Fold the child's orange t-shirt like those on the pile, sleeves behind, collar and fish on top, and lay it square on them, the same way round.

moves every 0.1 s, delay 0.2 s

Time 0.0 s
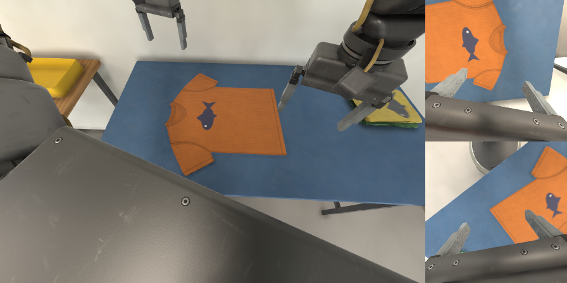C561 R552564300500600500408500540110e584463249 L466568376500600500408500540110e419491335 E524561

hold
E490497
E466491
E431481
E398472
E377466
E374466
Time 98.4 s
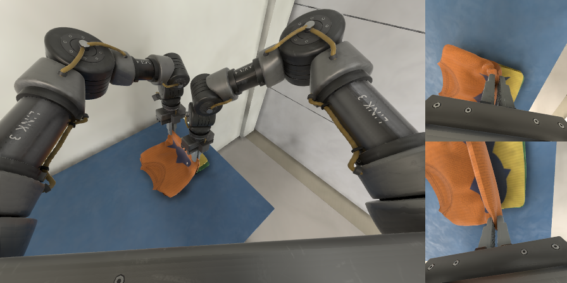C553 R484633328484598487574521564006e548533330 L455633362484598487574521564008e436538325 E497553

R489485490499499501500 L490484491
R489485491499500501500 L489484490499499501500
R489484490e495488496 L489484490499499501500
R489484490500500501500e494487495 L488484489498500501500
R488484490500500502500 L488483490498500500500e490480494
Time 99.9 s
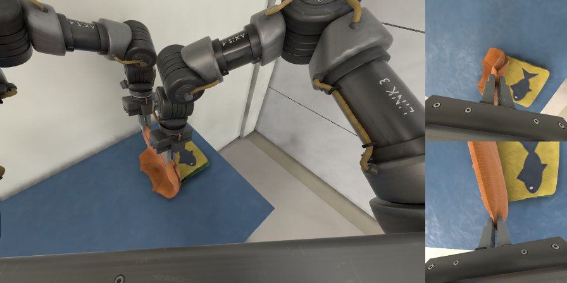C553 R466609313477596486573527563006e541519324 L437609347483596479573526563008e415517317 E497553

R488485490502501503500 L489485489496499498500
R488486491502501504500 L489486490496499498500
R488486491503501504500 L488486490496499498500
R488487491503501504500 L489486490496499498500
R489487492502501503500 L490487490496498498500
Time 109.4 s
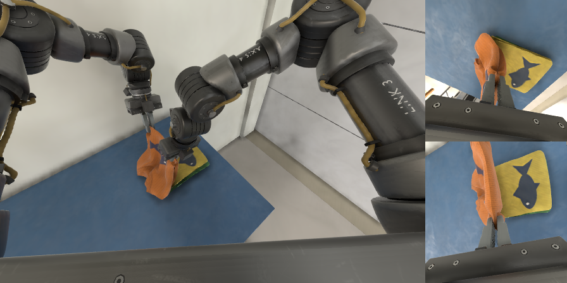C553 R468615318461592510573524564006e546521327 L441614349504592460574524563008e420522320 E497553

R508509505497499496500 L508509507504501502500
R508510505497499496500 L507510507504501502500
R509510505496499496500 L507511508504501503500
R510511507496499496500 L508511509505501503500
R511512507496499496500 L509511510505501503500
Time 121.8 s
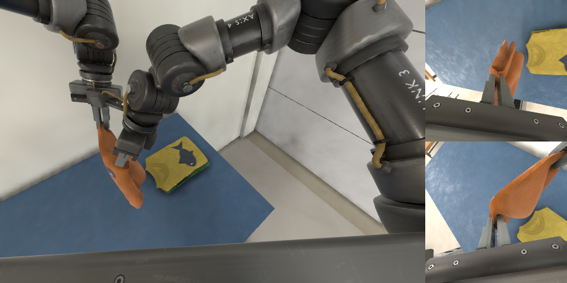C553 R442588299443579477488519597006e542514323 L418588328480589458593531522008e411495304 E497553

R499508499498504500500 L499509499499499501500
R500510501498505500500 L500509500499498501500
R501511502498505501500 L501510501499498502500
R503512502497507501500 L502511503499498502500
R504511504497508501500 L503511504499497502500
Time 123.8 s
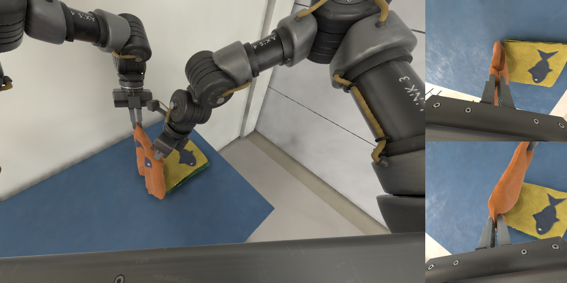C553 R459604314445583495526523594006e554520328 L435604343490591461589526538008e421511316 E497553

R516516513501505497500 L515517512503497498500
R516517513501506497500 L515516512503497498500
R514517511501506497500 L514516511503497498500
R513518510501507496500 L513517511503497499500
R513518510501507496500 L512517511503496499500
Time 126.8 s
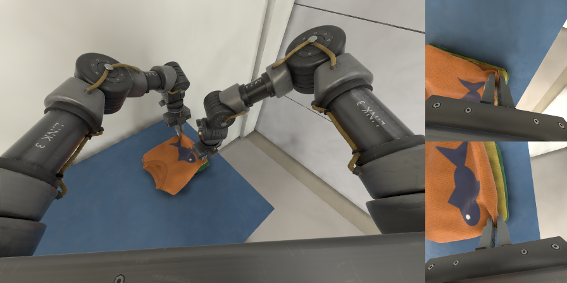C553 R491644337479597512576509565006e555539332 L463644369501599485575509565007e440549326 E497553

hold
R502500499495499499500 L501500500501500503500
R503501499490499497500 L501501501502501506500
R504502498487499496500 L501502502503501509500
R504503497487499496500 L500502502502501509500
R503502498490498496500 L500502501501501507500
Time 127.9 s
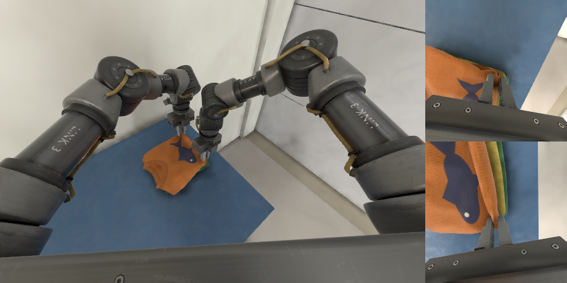C553 R493645336487599489574517565016e552541332 L463645370487599489575517564019e450551325 E497553

R506497505503500497500 L506498505502500497500
R506496505503500497504 L507497505503500497504
R506493505503500496500 L506493505503500496500
R506489504503500496504 L505488504503500496504
R504484503504500496500 L503484503503500496500
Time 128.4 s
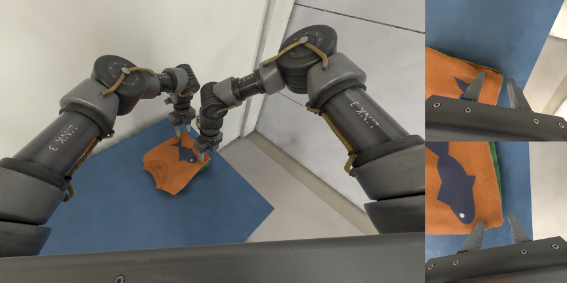C553 R495644338491599492575512565046e550539331 L466644372491599493576512564046e448550325 E497553

R502480502504500496500 L503480501503500496500
R500476500 L501475500503500497500
R498472498502500498500 L499471499502500497500
R497471497502500498500 L497471497502500498500
R497473497501500498500 L496473497501499498500
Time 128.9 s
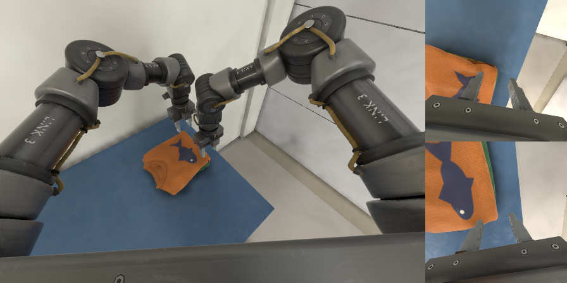C553 R497636340497600498576503565050e549531330 L467636374497600498576503565050e440542325 E497553

R498482498 L498482498501500499500
R499493500500500499500 L499493499
hold
hold
hold
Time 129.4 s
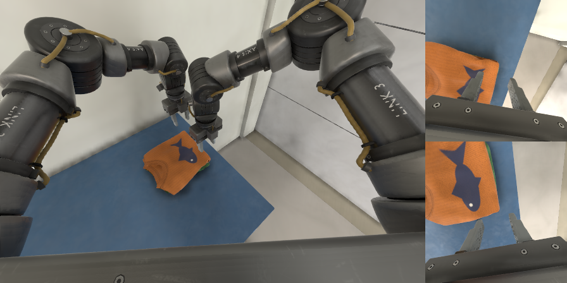C553 R496625339500600500576500565050e548523328 L466625373500600501576500565050e433535325 E497553

R497500493500500500495 L495500497500500500495
R494500487e494496497 L489500494
R491500481e492497497 L483500492
R489500478e491499497 L479501490
R487501475e488500497 L475501489
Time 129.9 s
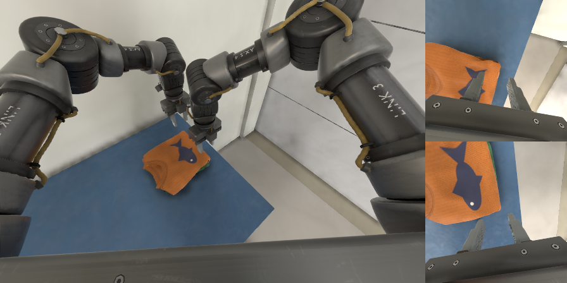C553 R494626337500600500576500565045e546523327 L464625372500600500576500565045e430534324 E497553

R486503473 L472502488
R484503470 L469503487
R482505466 L467505485
R481510463 L463509483e464499490
R480515461 L461512483e464501489
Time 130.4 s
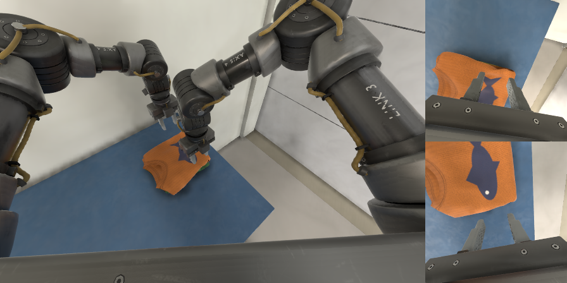C553 R488626324500600500576500565045e540523326 L452626366500600501576500565045e416533322 E497553

R481519464 L464516484e467505489
R482522469 L468519486e471509490
R486524477 L476522488
R489524485e485526498 L484521491
R492525489e491532501 L489522493
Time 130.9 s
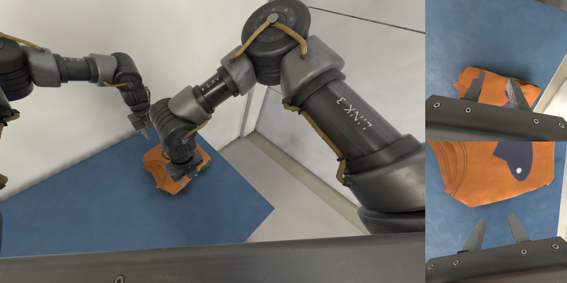C553 R479634306500600500576500565045e527529323 L434633358500600501576500565045e399534317 E497553

R495523493e497536503 L493521495
R497522495e500535503 L496519497
R499519499e503531503 L498516498e498508500
R499517500e503525502 L500513499e502509502
R500514501e502519501 L501510500e502507502
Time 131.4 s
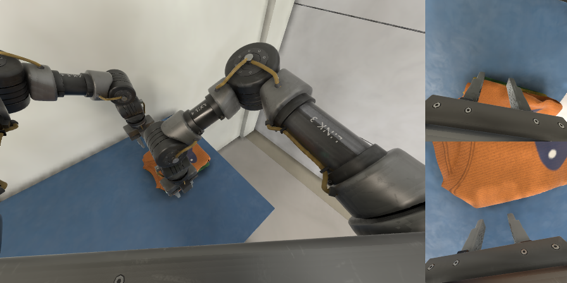C553 R475645301500600500576500565045e523545322 L429643355500600500576500565045e395541315 E497553

R500513500e501516500 L501510500
R500510501e501511500 L501509499
R499507501e499505499 L501506499
R499506501 L501504499
hold
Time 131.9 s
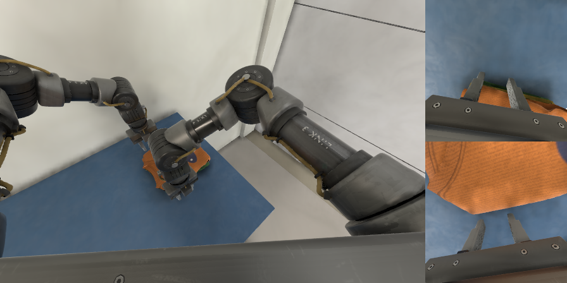C553 R475652301500600500576500565045e523554323 L429649355500600500576500565045e395544316 E497553

hold
hold
R499500502 L501499499
R497500503 L502500498
R496499504 L502500497
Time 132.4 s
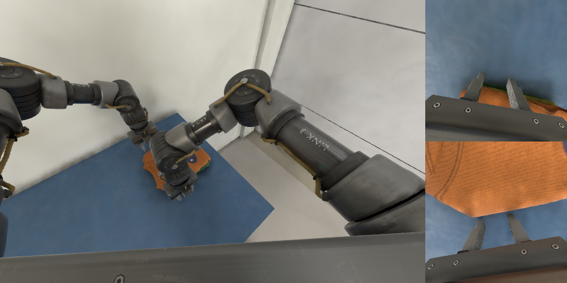C553 R474655301500600500576500565045e523556322 L429651354500600500576500565045e396546316 E497553

R496499505 L502500497
R496499506 L503499497
R495499505 L503499497
R495498505 L503500496
R496497505 L503500496
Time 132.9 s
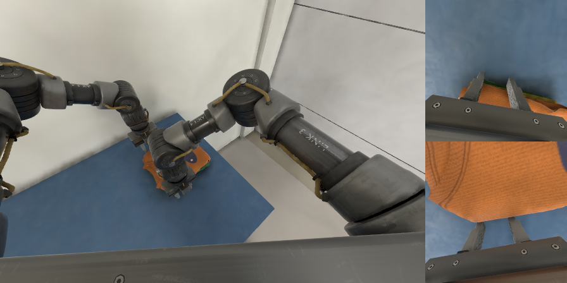C553 R472655304500600500576500566045e522556322 L430651353500600500576500565045e396546316 E497553

R496496505 L503500496
R496495505 L503500497
R496494505 L503500497
R496494505 L503500497
R495494505 L503500497
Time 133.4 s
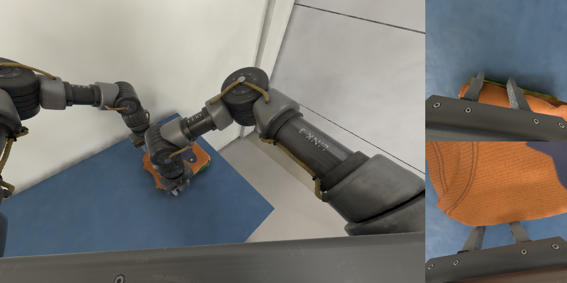C553 R470653306500600500576500565045e521554322 L431651351500600500576500565045e395546316 E497553

R496495505 L503500497
R496496505 L503499497
R495497506 L504499496
R494498507 L504500495
R494499508501501501497 L504501495
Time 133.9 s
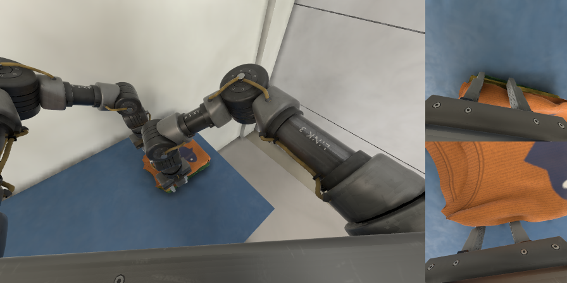C553 R468650308501600499575500566045e520552321 L432650350499600501576500565045e395546316 E497553

R495500506501501500490 L502501497
R496500505 L502501497
R498500503500500500510
hold
L500500500
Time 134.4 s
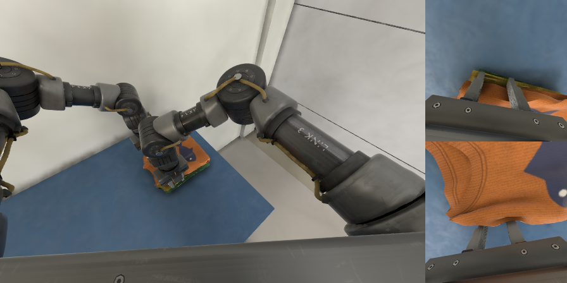C553 R466650311500600500576500565035e519552320 L434650349500600501576500565045e395546316 E497553

hold
hold
L500500500
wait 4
R501500499 L499500501
R502500497
R503501496 L498501502
R503501496 L498501502
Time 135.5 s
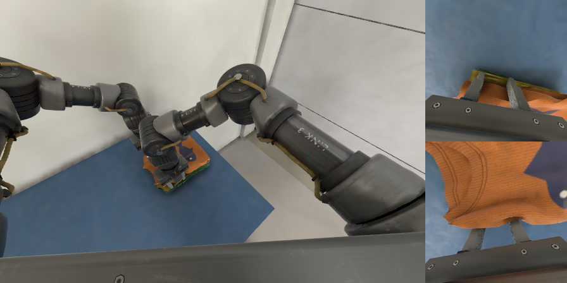C553 R466650312500600500576500565045e519552320 L434650349500600500576500565045e395546316 E497553

R504501496 L497501503
R504501496 L497501503
R504502495 L497501504
R504502495 L497501504
R505502494 L496501505
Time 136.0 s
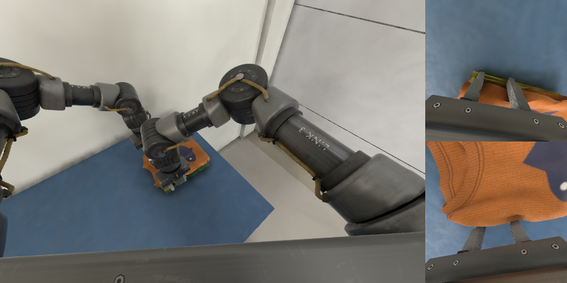C553 R467650310500600500576500565045e520552321 L433650350500600500576500565045e395546316 E497553

R506502494 L496501505
R506503493 L495500505
R506503493 L495500506
R506501493 L495499506
R507499494 L496498505
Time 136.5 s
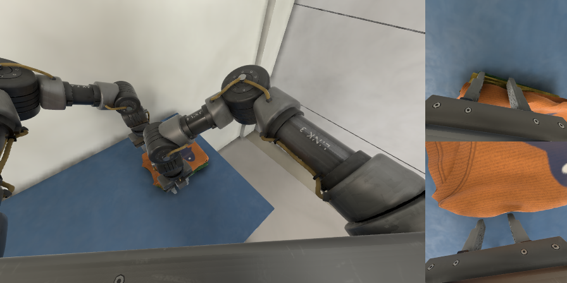C553 R470651307500600500576500565045e521553322 L431650352500600500576500565045e395546316 E497553

R508495495 L495494504
R508492496 L495490504
R509488497 L495485502
R511485498500500500504 L495483500500500500505
R514480500 L494479496
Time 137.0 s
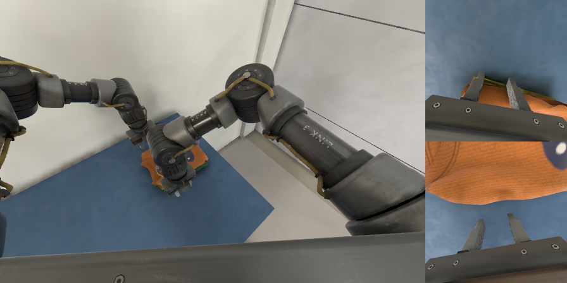C553 R473650304500600500576500565045e524553323 L428648354500600500576500565045e395545316 E497553

R517477502500500500508 L493476492500500500509
R521473505 L490472487e484478488
R523470506500500500505 L488470484499500500504e483476486
R524471508 L486472481e481478484
R524474508500500499504 L486474479500500500505
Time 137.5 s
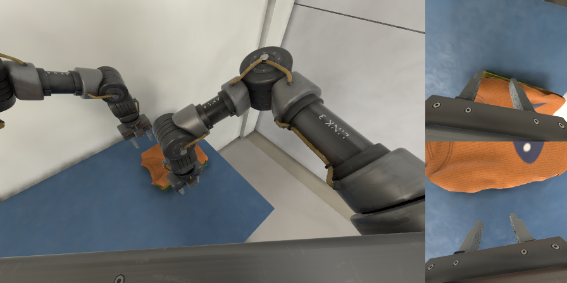C553 R481640304500600500576500565053e531545326 L425637352500600501576500565054e389537312 E497553

R524476510 L485477475500500500500
R523479510500500500505e525474502 L485478472500500500504
R522482510e525475501 L486481471
R521485509499500500504 L488484474499500500505
R518489508 L490489478
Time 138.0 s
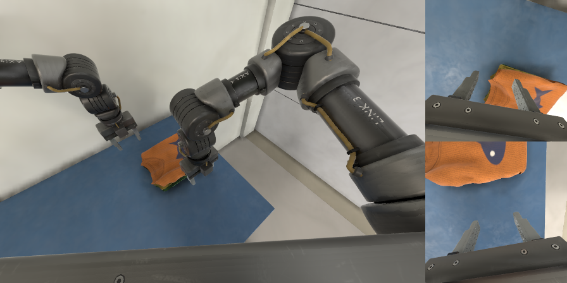C553 R493627309500600501576500565067e544533329 L418624340500600501576500565067e378527302 E497553

R515492508500500500505 L492493483499500500504
R512495507 L494495486
R510496506500500499504 L495496488500500500505
R509496505 L496496489
R507497504500500500505 L496497491500500500504
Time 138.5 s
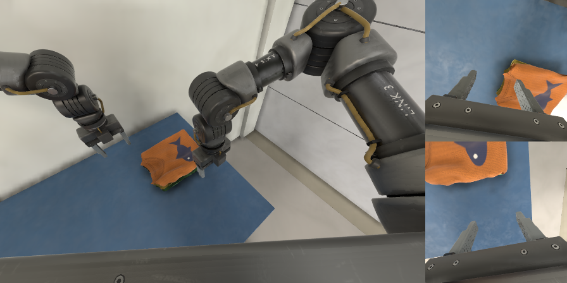C553 R501621313499600500576500565076e554527330 L413619330500600500576500565076e370524294 E497553

R506498504 L497498493
R505499503 L498499495
hold
R501500501 L500500498
hold
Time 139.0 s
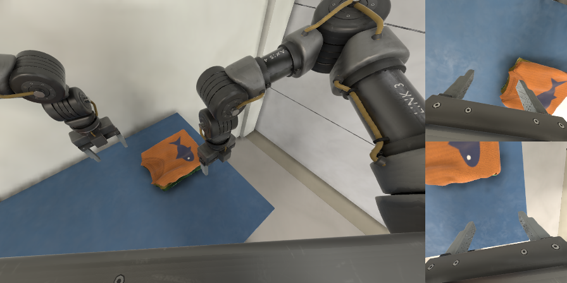C553 R505620315500600500576500565085e558526330 L411617326500600500576500565085e368524290 E497553

hold
hold
R503499500 L499499499
R506497501500500500503 L498497497500500500503
R510495503 L497495494
R513493505500500500503 L496493492500500500507
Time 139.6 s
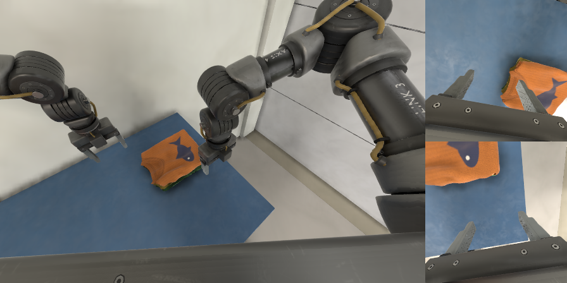C553 R505620315500600500576500565085e559526330 L411617325500600500576500565085e367524290 E497553

R517491506 L494490489e494493489
R521489507500500500504 L493488487500500500504e492492486
R524487508 L491487485e490493483
R525486508500500500504 L491487484500500500504
R526486509 L490486484
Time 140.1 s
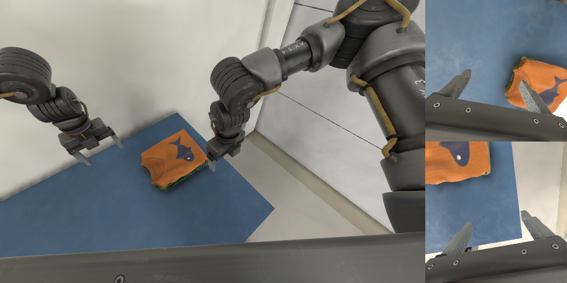C553 R512616318500600500576500565095e567523330 L408614321500600500576500565096e364522285 E497553

R527486509500500500504 L490486484500500500504
R527486509 L490486484
R526486508500500500503 L491486484499500500503
R524487509e524487490 L491486485
R522488508500500499500e520484489 L492488485
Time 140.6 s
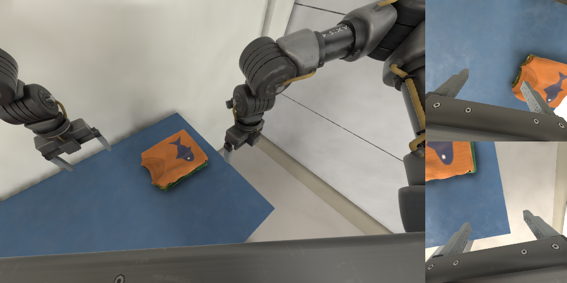C553 R525609323499600500576500565103e582518327 L403607313500600501576500565104e359520275 E497553

R519489507e516486490 L493490488
R516491505500500500503e515491491 L494492490500500500503
R512494504e512496494 L495494493
R508497503 L498496496
R504498502 L499498498
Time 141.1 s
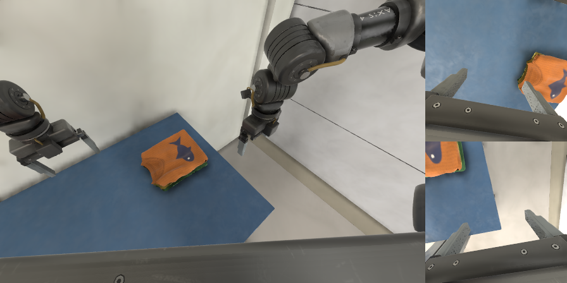C553 R536604327500600500576500565109e593512322 L400601306500600500576500565110e355519268 E497553

hold
hold
hold
hold
hold
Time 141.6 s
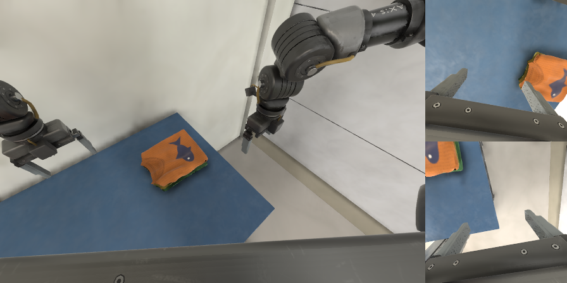C553 R538602327500600500576500565109e595512321 L399600305500600500576500565110e354519266 E497553

hold
hold
hold
hold
hold
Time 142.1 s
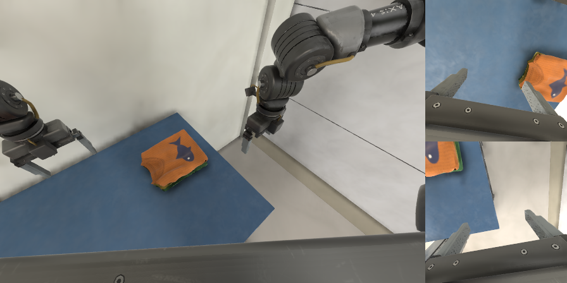C553 R538603327500600500576500565109e595512321 L399600305500600500576500565110e354519266 E497553

hold
hold
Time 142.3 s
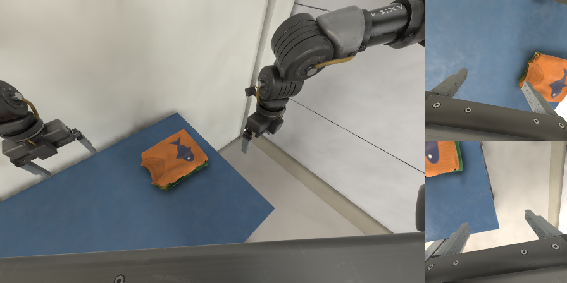C553 R538603327500600500576500565109e595512321 L399600305500600500576500565110e354519266 E497553

hold
hold
hold
hold
hold
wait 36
done
